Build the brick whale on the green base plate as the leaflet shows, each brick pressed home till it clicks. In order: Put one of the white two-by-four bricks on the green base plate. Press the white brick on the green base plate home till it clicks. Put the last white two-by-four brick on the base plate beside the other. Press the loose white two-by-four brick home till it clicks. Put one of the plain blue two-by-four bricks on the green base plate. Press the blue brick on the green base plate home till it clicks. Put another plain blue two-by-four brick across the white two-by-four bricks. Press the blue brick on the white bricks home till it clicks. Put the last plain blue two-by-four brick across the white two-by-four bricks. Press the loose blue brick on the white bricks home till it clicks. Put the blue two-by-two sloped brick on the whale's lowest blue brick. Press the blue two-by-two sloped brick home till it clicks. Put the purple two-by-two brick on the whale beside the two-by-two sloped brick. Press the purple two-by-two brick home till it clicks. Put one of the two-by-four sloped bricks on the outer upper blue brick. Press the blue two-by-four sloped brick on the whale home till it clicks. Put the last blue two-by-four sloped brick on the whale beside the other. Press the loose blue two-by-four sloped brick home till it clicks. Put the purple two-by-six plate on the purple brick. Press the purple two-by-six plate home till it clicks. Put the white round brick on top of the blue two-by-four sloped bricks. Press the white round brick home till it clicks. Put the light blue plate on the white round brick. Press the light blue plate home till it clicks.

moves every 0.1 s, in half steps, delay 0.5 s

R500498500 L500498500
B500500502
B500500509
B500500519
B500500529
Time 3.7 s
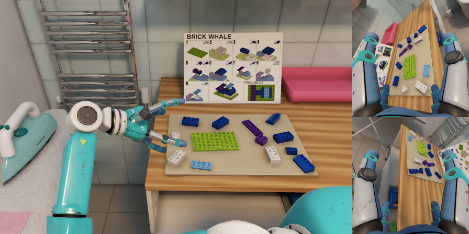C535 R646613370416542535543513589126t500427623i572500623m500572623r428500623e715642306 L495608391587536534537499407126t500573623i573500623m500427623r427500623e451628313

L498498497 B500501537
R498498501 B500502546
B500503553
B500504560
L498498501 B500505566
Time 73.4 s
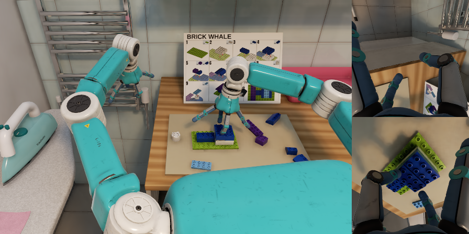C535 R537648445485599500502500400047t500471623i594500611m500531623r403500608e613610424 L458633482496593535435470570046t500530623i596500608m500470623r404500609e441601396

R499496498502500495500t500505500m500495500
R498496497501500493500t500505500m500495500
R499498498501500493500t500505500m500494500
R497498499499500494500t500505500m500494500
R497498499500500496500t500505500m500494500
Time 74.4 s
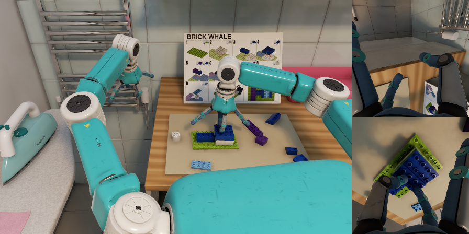C535 R536648445497600500502500400016t500486623i594500611m500516624r403500608e606607423 L458633482496593535435470570046t500530623i596500608m500470623r404500609e441601396

R502512499t500502499m500497498
R500520500t500505497i501500499m500491495r502500502
R498528501t500505497i498500501m500493496r505500504
R498528501t500505498i498500502m500495499r505500504
R501528502t500507497i498500502m500492497r504500504
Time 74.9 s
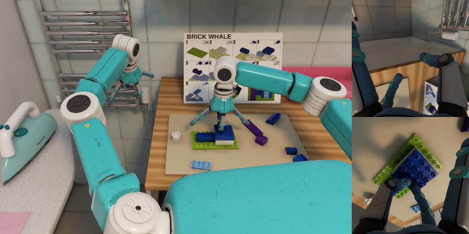C535 R536649445500600501502501400001t500494623i594500610m500508624r403500608e604607423 L458633482496593535435470570046t500530623i596500608m500470623r404500609e441601396

R503526501t500510495i498500502m500488494r505500504
R504526503i496500503r505500504
R504524503i495500503r505500504
Rr506500504
Ri498500501
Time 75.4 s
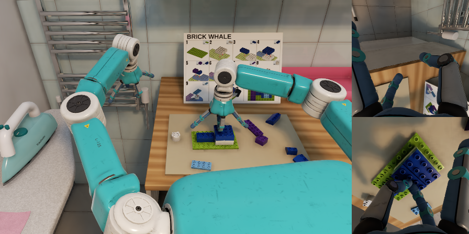C535 R536651445499600501501501400000t500495623i591500613m500503621r407500611e605608423 L458633482496593535435470570046t500530623i596500608m500470623r404500609e441601396

Rr503500502
R504522503i502500499r503500502
R503514501
R500502500i504500498m500489494r502500501
R502484499t500502497i504500497m500498498r497500498
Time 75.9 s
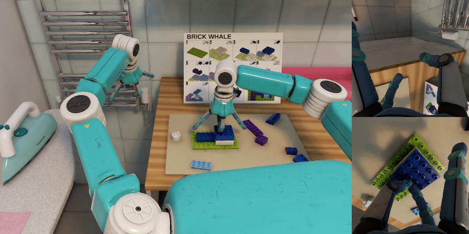C535 R536651445499600501502501400000t500495623i585500618m500503621r413500616e605609423 L458633482496593535435470570046t500530623i596500608m500470623r404500609e441601396

R505468497501504502500t500487500i509500493m500514501r493500495
R521466493507518505500t500477500m500524501r487500490e535476501
R542478488511534508500t500480501m500525502
R569490480513554511500t500485500r491500493
R588494473513572515500i505500496
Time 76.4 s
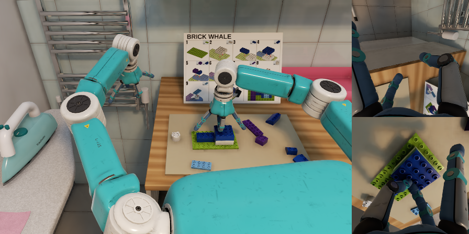C535 R536651445500600500501500400000t500495623i584500618m500503622r418500619e605608423 L458633482496593535435470570046t500530623i596500608m500470623r404500609e441601396

R601498471511580519500
R603498472505584520500
R602500470493584516500
R602502470480584509500i503500497e595494460
R602506473470584503500i503500497
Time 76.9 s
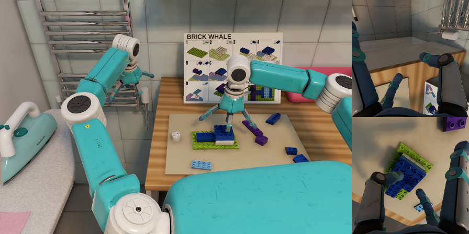C535 R545645442495600509476507403039t500473624i589500615m500526623r406500610e617605423 L457633482496593535435471570046t500530623i596500608m500470623r404500609e441602396

R600512474462582498500
R590518477461574492500
R575520483464562488500
R548516487473540488500
R524510493482520492500
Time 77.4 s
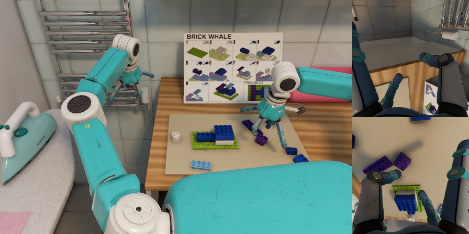C535 R575646434490599512411497455046t500470623i591500613m500530623r403500608e653605413 L458633482496593535435470570046t500530623i596500608m500470623r404500609e441601396

R510504497
hold
R500498500500500500500
hold
R499500498
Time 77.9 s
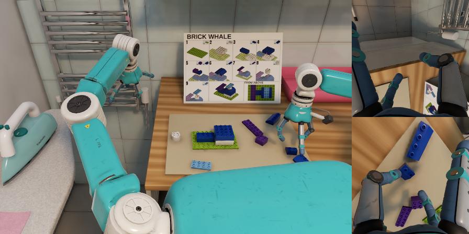C535 R594651429497599486400498509046t500470623i590500614m500530623r403500608e662606407 L458633482496593535435470570046t500530623i596500608m500470623r404500609e441601396

R499508498
R499516498
R498528501500502500500
R498536501t500504500i506500495m500495500
R499532498t500505500m500494500
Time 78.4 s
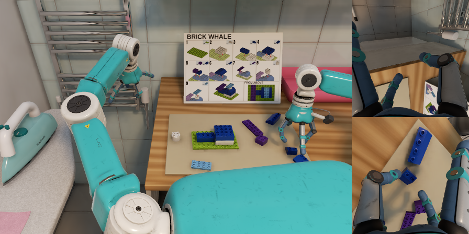C535 R595651428498598482401500512046t500470623i590500614m500530623r403500608e662607407 L458633482496593535435470570046t500530623i596500608m500470623r404500609e441601396

R499522498t500505500
R502512499t500505500m500494500
Rt500505500m500494500
Rt500505500m500494500
Rt500505500m500494500
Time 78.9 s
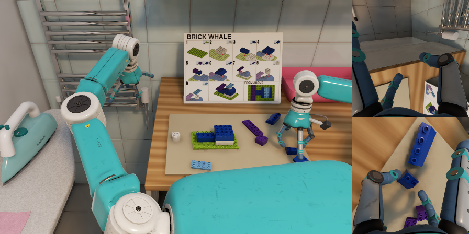C535 R595658428498598482401500513045t500471623i591500613m500529623r403500608e662610407 L458633482496593535435470570046t500530623i596500608m500470623r404500609e441601396

R499494498t500502499m500496498
R499484498t500505497i499500501m500491495r502500502
R497470499503498501500t500509495i496500503m500486492r505500504
R488450502508492502500i493500506r507500505e495472498 Le500498500
R472436504515482506500t500510496m500487495r506500505
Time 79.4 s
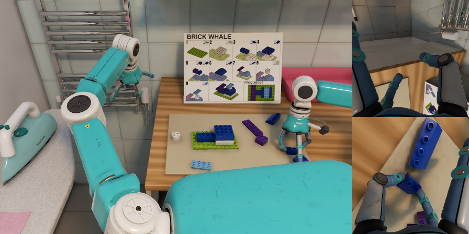C535 R595661428498598482401500513030t500478623i596500609m500521624r403500608e662611407 L458633482496593535435470570046t500530623i596500608m500470623r404500609e441601396

R444438511525460507500i495500504m500488495r505500504
R416452518533440509500i495500504r506500504
R398474523533426506500t500509496i495500503m500487494
R390490525533420502500r506500504
R387496527528418496500r506500503e403498541
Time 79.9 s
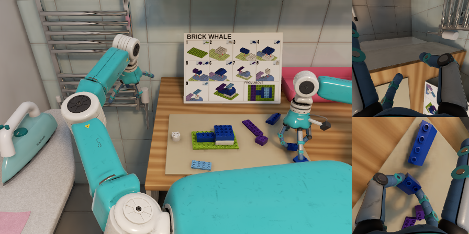C535 R593653429497599486400498509027t500479623i592500612m500519622r409500613e661606408 L458633482496594535435470570046t500530623i596500608m500470623r404500609e441601396

R384498526516418488500e385496537
R382498527503418480500e367492529
R387500527494420473500r505500502
R395498525487424473500
R403500523483430473500e351482483
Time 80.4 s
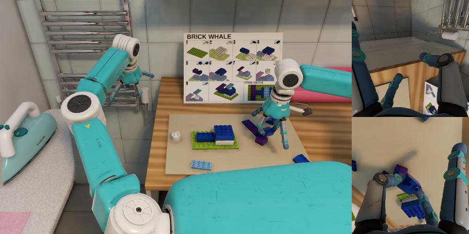C535 R571645434493599510411498454027t500479623i584500618m500520623r415500617e646605417 L458633482496593535435470570046t500530623i596500608m500470623r404500609e441601396

R421502519483444478500e365480473
R443506514485460481500
R470508508490476487500
R488508502
R498504501500498500500
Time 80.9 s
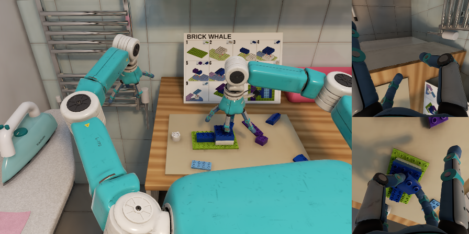C535 R541645442504600508468509406027t500479623i581500620m500519623r423500621e609603423 L458633482496593535435470570046t500530623i596500608m500470623r404500609e441601396

hold
R500498500
hold
hold
R499500498
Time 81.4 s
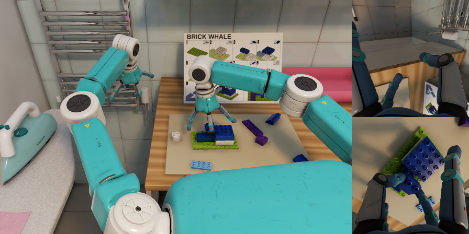C535 R528647445518598500501500400027t500479623i581500620m500519623r424500621e584602416 L457633482496593535435470570046t500530623i596500608m500470623r404500609e441601396

R500502500502500499500
R502506499501500497500
R502510499501502497500
R503512498
R504514500
R504514500
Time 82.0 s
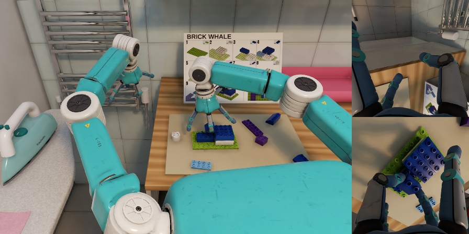C535 R528648445518598500501500400027t500479623i581500620m500519623r424500621e584602417 L458633482496593535435470570046t500530623i596500608m500470623r404500609e441601396

R502514499
R502510499
R499506498
hold
hold
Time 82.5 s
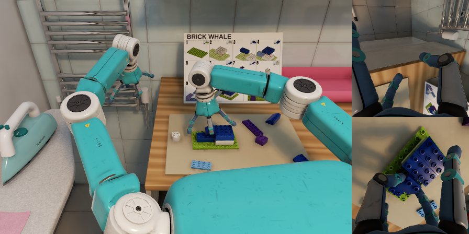C535 R528651446520598501500501400027t500479623i581500620m500519623r424500621e585604417 L458633482496593535435470570046t500530623i596500608m500470623r404500609e441601396

R500500500t500508496m500489495
Rt500504498i502500499m500495498
Rt500499500i501500500m500501500
Rt500498500m500501500
Rt500497500m500502500
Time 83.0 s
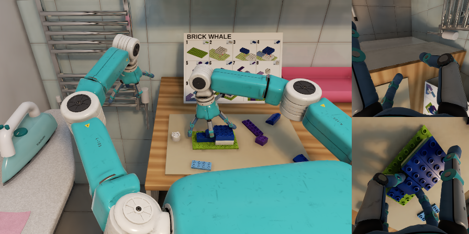C535 R529654446520598501500501400027t500480622i581500620m500520623r424500621e585605418 L458633482496593535435470570046t500530623i596500608m500470623r404500609e441601396

Rt500496500m500503500
Ri503500498m500504500r496500498
Rr495500498
Ri509500494r488500494
R499488498i509500494r487500492
R499478498t500500501i512500491m500498500r485500489
R501472497t500504501m500495500
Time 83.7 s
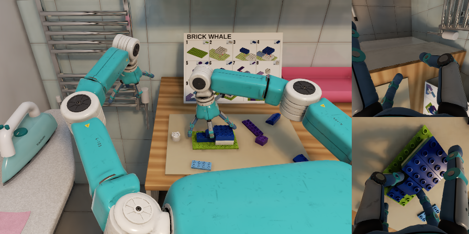C535 R529654446520598501500501400034t500476623i581500620m500523623r424500621e585606418 L458633482496593535435470570046t500530623i596500608m500470623r404500609e441601396

R502472499
R500480500501500502500t500505500m500495500
R500490500500500504500t500506500m500495500
R500496500499500507500t500506500m500495500
R500498500499500507500t500506500m500495500
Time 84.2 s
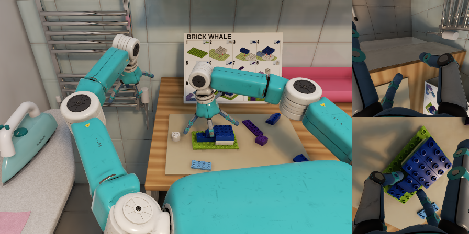C535 R528651445520598501500501400036t500475623i593500611m500524623r407500611e585604417 L458633482496593535435470570046t500530623i596500608m500470623r404500609e441601396

R499498498500500509500t500506500m500495500
R499498498499500510500t500506500m500495500
R502496499499500510500t500506500m500495500
R502496499500500509500t500506500m500494500
R499498498500500509500t500506500m500494500
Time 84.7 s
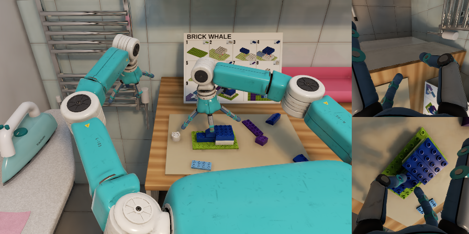C535 R528649446515599501500501400020t500484624i595500610m500517623r404500608e587603418 L458633482496593535435470570046t500530623i596500608m500470623r404500609e441601396

R499498498499500507500t500506500m500494500
R500498500500500504500t500505499m500494499
R499498498499500503500t500502499m500497499
R499502498t500506497i500500499m500492496r501500501
R500510500t500508496i497500502m500489494r504500503e501502502
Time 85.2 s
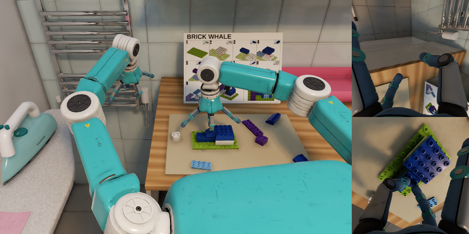C535 R528649445506600501500501400004t500492624i595500610m500510624r404500608e592604420 L458633482496593535435470570046t500530623i596500608m500470623r404500609e441601396

R500518500t500505498i496500503m500494497r505500504e503502501
R502520499m500494497e504510503
R502524499t500507496m500489494r503500503e502514503
R500526500t500509494i499500500m500486491r505500503
Ri499500500m500486492r505500504
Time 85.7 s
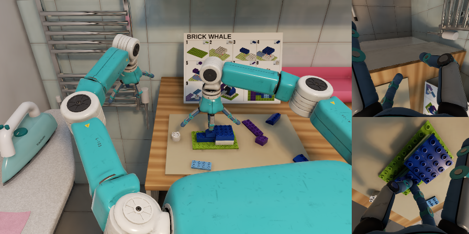C535 R528650445504600500500500400000t500497623i593500611m500506623r405500609e593605420 L458633482496593535435470570046t500530623i596500608m500470623r404500609e441601396

R502524499i499500501r506500504
R502524499r506500504
Rt500509495i501500499r506500503
Rr506500503
R502514499r506500503
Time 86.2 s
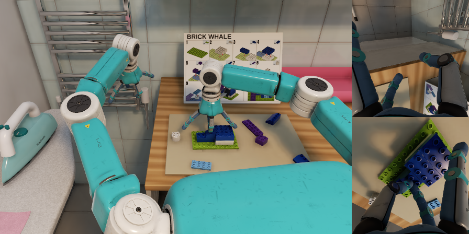C535 R528651446503600501500501400000t500497622i586500617m500505622r411500614e594605420 L458633482496593535435470570046t500530623i596500608m500470623r404500609e441601396

R500502500i498500501
R500480500500500500500t500504497i501500500m500492495r499500500
R502458499t500489500i506500496m500507499r492500496
R517454497509508508500t500479501i511500491m500521500r485500491
R535468497518518515500t500478501i510500492m500524501r489500493
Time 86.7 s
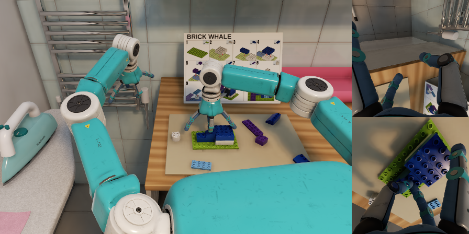C535 R528651446503600501500501400000t500497622i584500618m500505622r419500619e594605420 L458633482496593535435470570046t500530623i596500608m500470623r404500609e441601396

R569486496522532522500t500482501r490500492
R600500494521548525500t500490500i505500496
R620510492513560523500e655502493
R626518491499564519500i501500499
R619524491489560513500
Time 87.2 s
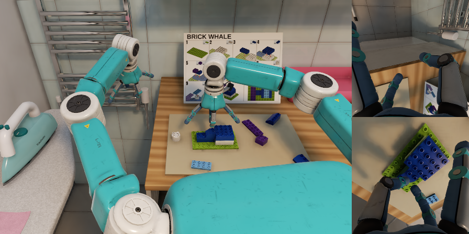C535 R530644445500600505496505400017t500484623i590500614m500514622r411500615e596602420 L457633482496593535435470570046t500530623i596500608m500470623r404500609e441601396

R604528494484552509500
R571520497487538505500
R540512498489520501500
R517506497495508498500
hold
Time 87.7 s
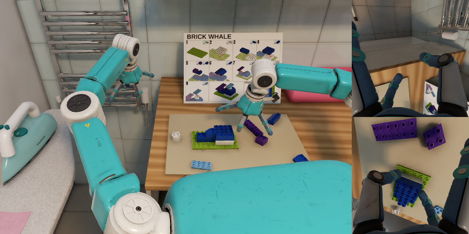C535 R558647444487597519447509416046t500470623i596500609m500529623r404500609e633602420 L458633482496593535435470570046t500530623i596500608m500470623r404500609e441601396

hold
hold
R500508500
R501518497498500501500
R503530496499500503500
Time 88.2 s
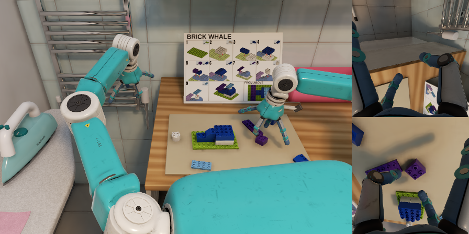C535 R572651443487598513428500430046t500470623i596500608m500530623r404500609e648606415 L458633482496593535435470570046t500530623i596500608m500470623r404500609e441601396

R503536496t500505500m500496500
R501532497t500506500m500495500
R499522498t500506500m500495500
R499510498t500506500m500495500
Rt500506500m500495500
Rt500506500m500495500
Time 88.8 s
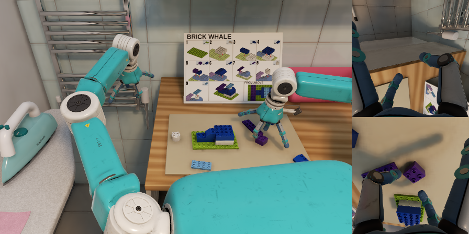C535 R572657443487598513428499430046t500470623i596500608m500530623r404500609e649609415 L458633482496593535435470570046t500530623i596500608m500470623r404500609e441601396

Rt500506500m500495500
Rt500503499m500496499
Rt500506497i498500502m500491496r502500502
Rt500509494i495500504m500486493r504500504e501520502
Rt500510495m500486493r505500504e497532504
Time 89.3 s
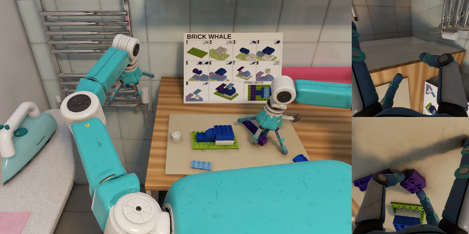C535 R572661443486598513428499430031t500479624i596500608m500523623r404500609e649611416 L458633482496593535435470570046t500530623i596500608m500470623r404500609e441601396

R500490500t500511495i495500504m500486494r505500504
R500474500i495500504r505500504
R497456499501506502500i495500504r505500504
R490440499502514503500t500510496i494500504r506500504
R475438500501532506500i494500504r506500504
R456446499500552512500i494500504r505500503
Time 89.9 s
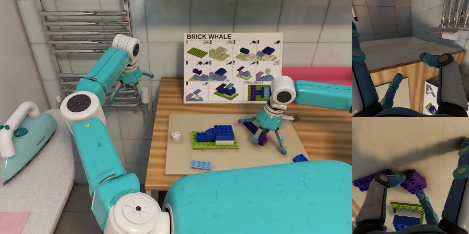C535 R572661443486598513428499430027t500481623i593500611m500521623r407500611e649614416 L458633482496593535435470570046t500530623i596500608m500470623r404500609e441601396

R444464499497568515500i494500503r505500503
R438484500497578520500
R436496501498582522500i496500502r504500502
R435498502497582523500i495500502
R435498502491582521500
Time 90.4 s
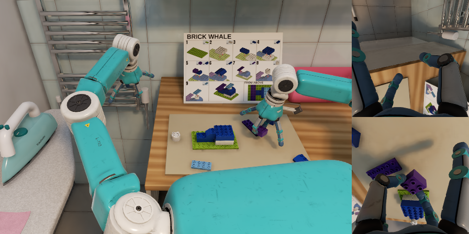C535 R570649443486598516420498440027t500481623i585500617m500521623r415500617e647609417 L458633482496593535435470570046t500530623i596500608m500470623r404500609e441601396

R434498501487582519500r503500501
R434496501484582512500e421482510
R435498502477582504500e408478504
R433496503475584496500r502500501e391482497 Le500500500
R432498502478586489500
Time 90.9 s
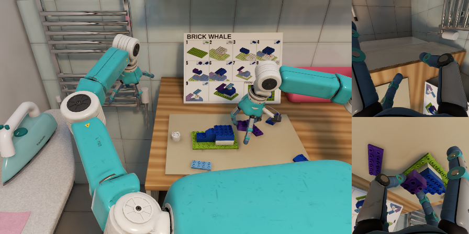C535 R553645444482595525402480506027t500481623i578500620m500521623r421500620e633607421 L458633482496593535435470570046t500530623i596500608m500470623r404500609e441601396

R435500502482582485500
R439502502485576481500
R451508502487564482500
R466516501492544486500
R482518501495526491500
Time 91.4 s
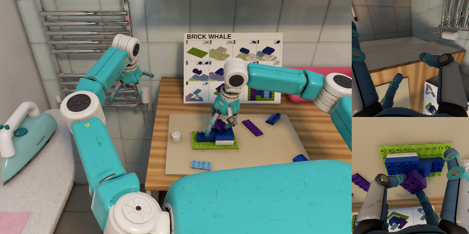C535 R535645445494598518437482576027t500481623i575500622m500521623r424500621e609604423 L458633482496593535435470570046t500530623i596500608m500470623r404500609e441601396

R494516501499510494500
R500510500501502497500
hold
hold
R500498500
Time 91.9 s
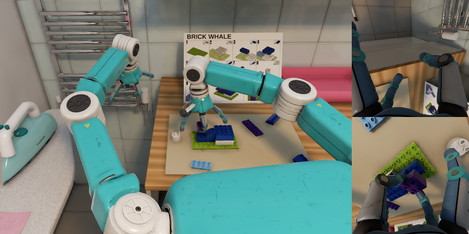C535 R520648445517599501496500600027t500481623i575500622m500521623r425500622e576605413 L457633482496593535435470570046t500530623i596500608m500470623r404500609e441601396

hold
R500500500
R503502501502502499500
R504508500503502498500
R504512500
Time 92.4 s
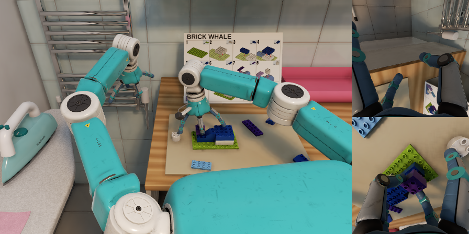C535 R520650445518598500499500600027t500481623i575500622m500521623r425500622e575605413 L458633482496593535435470570046t500530623i596500608m500470623r404500609e441601396

R503512501502500499500
R502510499
R501506497
hold
hold
R500498500
